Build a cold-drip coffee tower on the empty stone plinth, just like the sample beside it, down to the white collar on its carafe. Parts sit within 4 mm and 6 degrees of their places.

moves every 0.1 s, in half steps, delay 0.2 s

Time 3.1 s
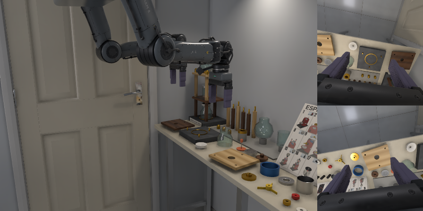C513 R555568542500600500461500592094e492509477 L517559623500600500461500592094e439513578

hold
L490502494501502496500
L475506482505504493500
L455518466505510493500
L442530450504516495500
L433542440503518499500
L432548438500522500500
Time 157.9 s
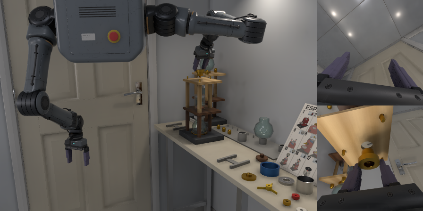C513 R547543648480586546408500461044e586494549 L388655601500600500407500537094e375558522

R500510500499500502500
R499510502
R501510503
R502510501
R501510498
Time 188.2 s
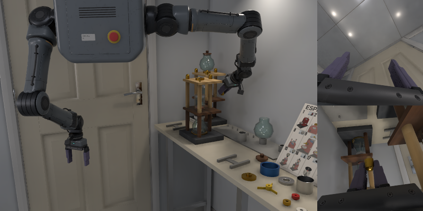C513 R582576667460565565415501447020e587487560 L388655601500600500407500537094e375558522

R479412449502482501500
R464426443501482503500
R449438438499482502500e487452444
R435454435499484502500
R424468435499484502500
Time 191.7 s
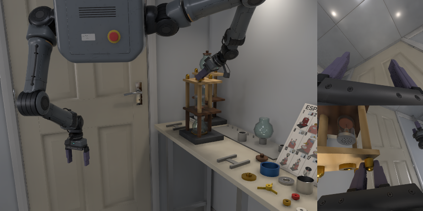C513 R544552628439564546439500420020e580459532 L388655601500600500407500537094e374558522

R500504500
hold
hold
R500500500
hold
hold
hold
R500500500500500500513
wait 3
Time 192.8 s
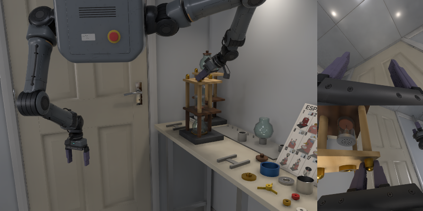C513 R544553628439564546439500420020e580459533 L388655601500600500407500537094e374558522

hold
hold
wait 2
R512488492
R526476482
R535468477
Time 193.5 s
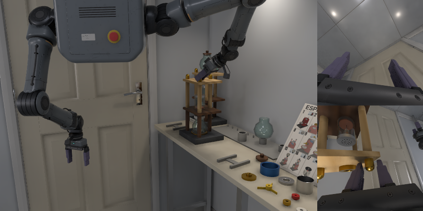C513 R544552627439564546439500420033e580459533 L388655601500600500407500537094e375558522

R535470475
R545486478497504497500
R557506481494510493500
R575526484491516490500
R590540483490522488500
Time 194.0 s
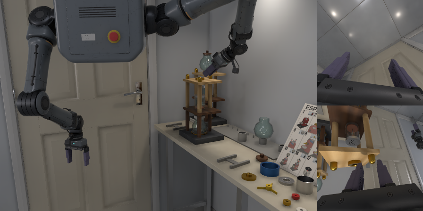C513 R555547621442566547437500422033e576453527 L388655601500600500407500537094e375558522

R594548483486526486500
R594552483484528485533
R592550484482528485500
R589550485482530487500
R587550486482530487500
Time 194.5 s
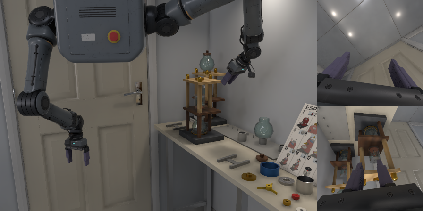C513 R580558617461578549422500438033e577453528 L388655601500600500407500537094e375558522

R584552487481528488500
R582554488480528490500
R582558488478528490500
R583562489480528490500
R585564490479528492500
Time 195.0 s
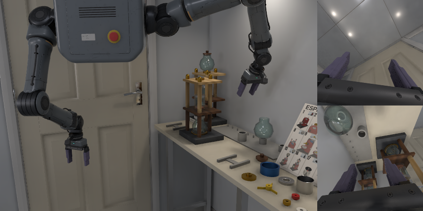C513 R603573613482589541408499461066e581458535 L388655601500600500407500537094e375558522

R581564490481526495500
R571564493484522496500
R548554497489514496500
R527538502493508497500
R512520502496504499500
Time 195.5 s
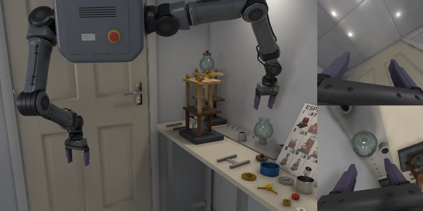C513 R624590610495596528401499484066e586472548 L388655601500600500407500537094e374558522

hold
hold
hold
R500516504
R499532508
R496540509
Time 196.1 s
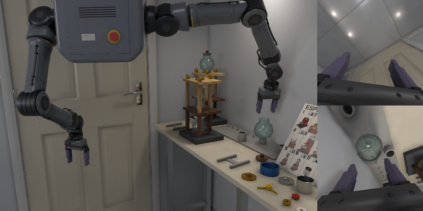C513 R627594610496597526401500486066e587477551 L388655601500600500407500537094e374558522

R498540510
R498536510
R499528508
R500516504
hold
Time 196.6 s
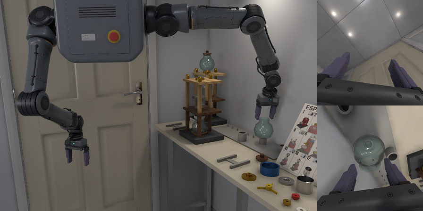C513 R626604613496597526401500486066e587484556 L388655601500600500407500537094e374558522

hold
R498500499500500500460
R498500499500500500460
R500500500500500500460
hold
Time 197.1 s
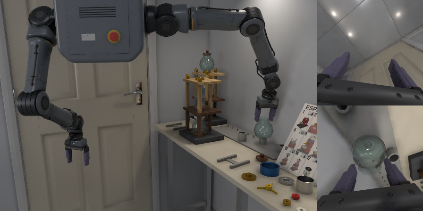C513 R626606613496597526401500486066e587486557 L388655601500600500407500537094e374558522

R500500500500500500460
R500500500500500500460
R500500500500500500490
R500500500500500500490
R500500500500500500490
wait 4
R500482500
R500460500
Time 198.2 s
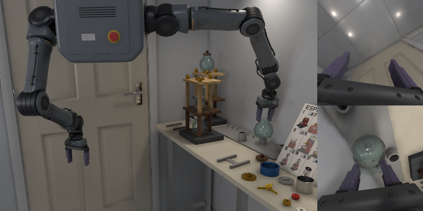C513 R626606613496597526401500486049e587486557 L388655601500600500407500537094e375558522

R495444502
R485434507
R467422513
R455412517
R449408517e490452460
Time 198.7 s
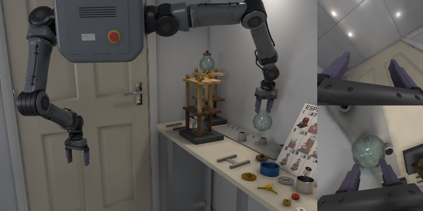C513 R623593614497597526401500486049e587478553 L388655601500600500407500537094e375558522

R448406519
R445408520
R445408522
R443408521
R443408521
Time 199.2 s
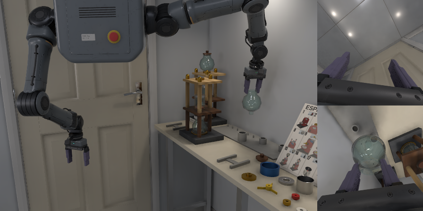C513 R609568619497597526401500486049e584465542 L388655601500600500407500537094e374558522

R443410519499502502500
R445408520499506502500
R445408522500508500500
R442410523500510500500
R436418527502512501500
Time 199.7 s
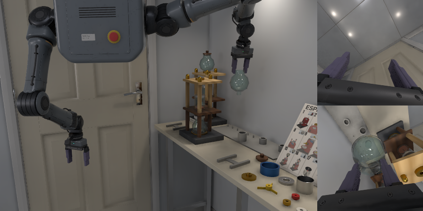C513 R594542624498597525401500489049e581457536 L388655601500600500407500537094e374558522

R430424531501514503500e495470519
R421440538499514502500e488446536
R414456546499514502500e490450550
R408472551501512503500e490460560
R405482552502512501500e490464567
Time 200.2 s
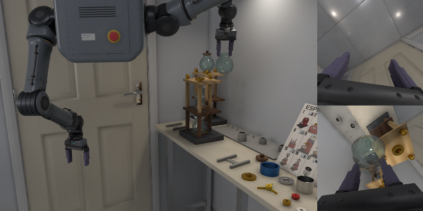C513 R575523633501597525400501501049e579450540 L388655601500600500407500537094e374558522

R410494551500510500500e489468573
R420502547499508502500e486470572
R445510532501506503500e491486552
R469516518e501504532
R488510508e505512515
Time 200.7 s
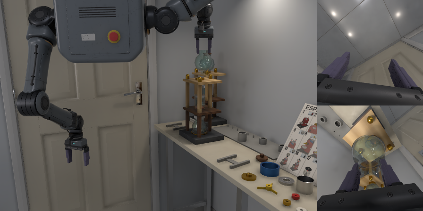C513 R551521646503597525401500511049e576440559 L388655601500600500407500537094e374558522

R497502503500500500500
hold
hold
R502502501
R502506501
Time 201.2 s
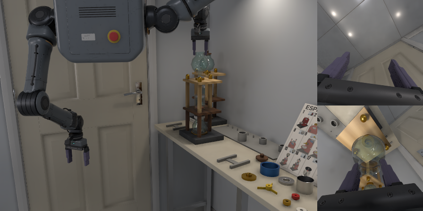C513 R549523647503597525401500512049e576440563 L388655601500600500407500537094e375558522

R502508501
R501508498
R501508498
R500508500
R500510500
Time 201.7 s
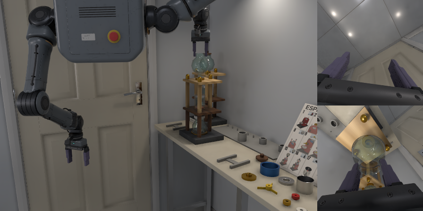C513 R549525647503597525401500512049e576441563 L388655601500600500407500537094e375558522

R500510500
R500508500
R500508500
R500510500
R500510500
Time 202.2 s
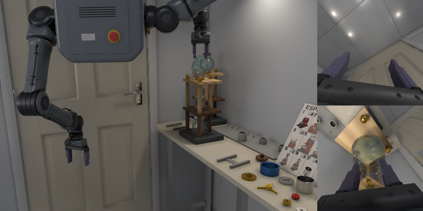C513 R549527647503597526401500512049e577442564 L388655601500600500407500537094e375558522

R502508501
R502508501
R500506500
hold
hold
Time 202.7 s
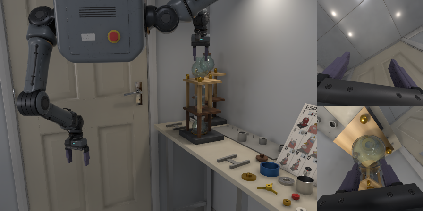C513 R549530647503597525401500512049e577444565 L388655601500600500407500537094e375558522

R500502500500500500513
hold
hold
hold
hold
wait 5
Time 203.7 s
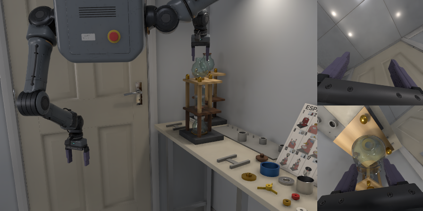C513 R549530647503597526401500512062e577444565 L388655601500600500407500537094e375558522

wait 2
R500480496
R498458489
R499450485
R502454484
R511472476
R522494464e502504456
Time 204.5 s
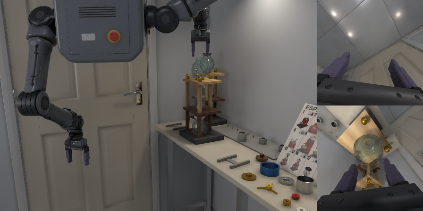C513 R549523645503597526401500512062e577442561 L388655601500600500407500537094e375558522

R538514446e502508432
R552528430e500518415
R556540425
R559548424500502500508
R558554426503510499500
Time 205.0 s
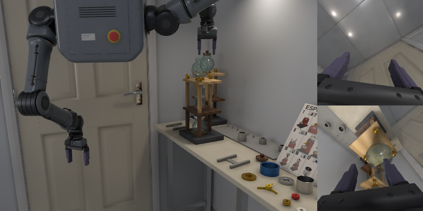C513 R557523633503597526401500512062e577444545 L388655601500600500407500537094e375558522

R558558428503518499500
R556562431504522500500
R553568435505526498500
R549574439508530497500
R545580444508532497500
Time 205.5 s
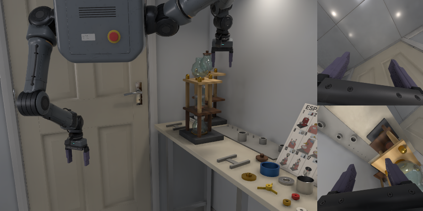C513 R573538614506596528403500523070e571445524 L388655601500600500407500537094e375558522

R540584445508534497500
R537586448508536497500
R533588448507536494500
R531588448507536494500
R531588448507536494500e517540500
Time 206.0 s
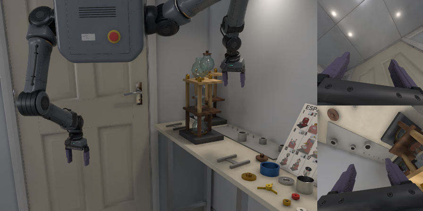C513 R585560598518593531414500552070e569449517 L388655601500600500407500537094e375558522

R531588448507536494500
R529590447507534494500
R528590444505534493500
R528588444505532493500
R528588444505528493500
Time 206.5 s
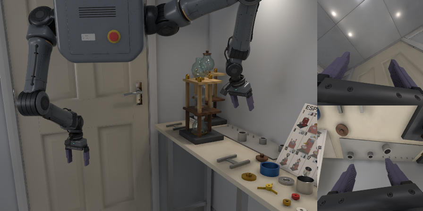C513 R593585584533590528436500577070e575460519 L388655601500600500407500537094e374558522

R529588447503526493500e537552572
R528588449502522494500e539552599
R527588452501514496500e532562606
R525584456e520570593
R518566470e512560564
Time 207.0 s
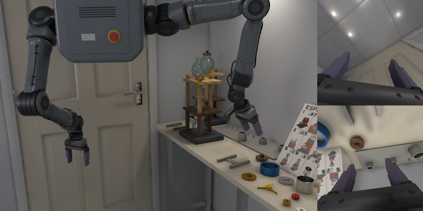C513 R601609569545587520459500591070e584474536 L388655601500600500407500537094e374558522

R512544485
R507524494
R503506499
hold
hold
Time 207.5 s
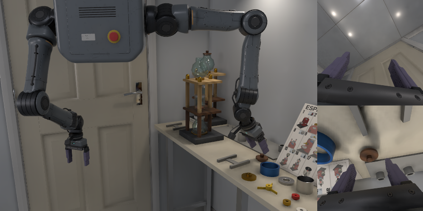C513 R606625562546586520461500592070e587488551 L388655601500600500407500537094e374558522

R509514504
R517528506
R518536509
R519536507
R517532506e495530507
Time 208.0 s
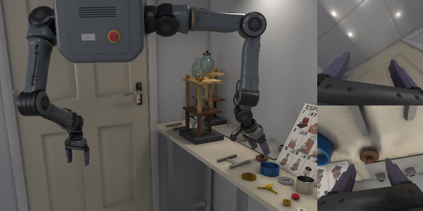C513 R608628562546586520461500592070e587491553 L388655601500600500407500537094e375558522

R513526505e496524505
R509516499
hold
hold
R500498500500500500460
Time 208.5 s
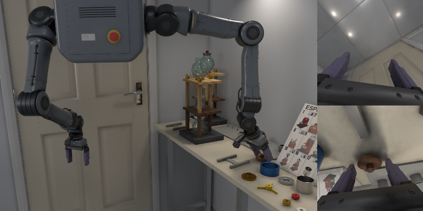C513 R612635564546586520461500592070e586498557 L388655601500600500407500537094e374558522

R500498500500500500460
R500500500500500500460
hold
R500500500500500500460
R500500500500500500460
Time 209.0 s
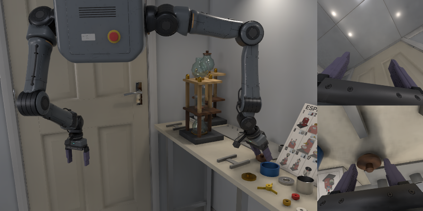C513 R612635564546586520461500592057e586498557 L388655601500600500407500537094e374558522

R500500500500500500490
R500500500500500500490
R500500500500500500490
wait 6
R499478502500498500500
R496454505500494500500
R489430517500484500500
R479414533500476500500
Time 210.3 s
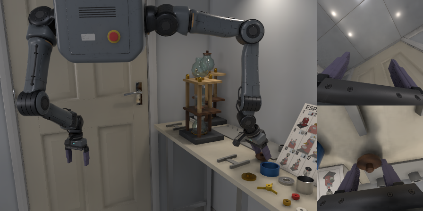C513 R611632564546586520460500592052e586496556 L388655601500600500407500537094e375558522

R470408544500470500500
R466408549499466502500
R466410551501464503500
R466414551502462501500
R464418548500462500500
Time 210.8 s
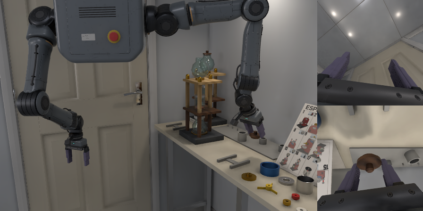C513 R604608574539587530438501578052e586474546 L388655601500600500407500537094e375558522

R465422547500462500500
R468424545502462501500
R468424545502462501500
R468426544500462500500
R471428542499462502500
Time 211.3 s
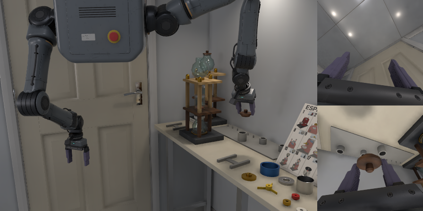C513 R594584589525586544412500548052e578451537 L388655601500600500407500537094e375558522

R474428541499462502500
R472426539500464500500
R473428537500464500500
R475428538500462500500
R474426539502462501500
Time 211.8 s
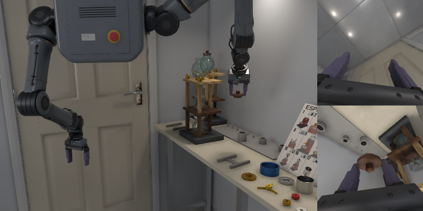C513 R587566599510587549402501518052e571438535 L388655601500600500407500537094e375558522

R475428538499462502500
R472428539499462502500
R472428541500464500500
R469428542500462500500e481488478
R466430545502462501500e497514458
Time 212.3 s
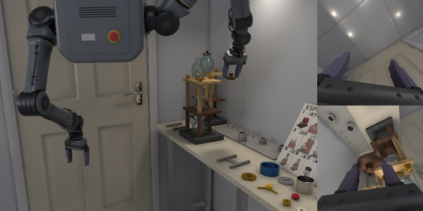C513 R580545609491587549402500482052e561425535 L388655601500600500407500537094e375558522

R461432552502464501500e510528463
R455438556500464500500e523536479
R449442562500462500500e536540501
R442450568499462502500e535524531
R436460572499464502500
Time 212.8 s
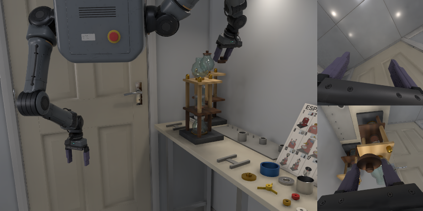C513 R569527623475587543414500449052e561428528 L388655601500600500407500537094e375558522

R431470574500466500500
R432482571500470500500
R438496562500476500500
R455510545502484501500
R477516526502490501500
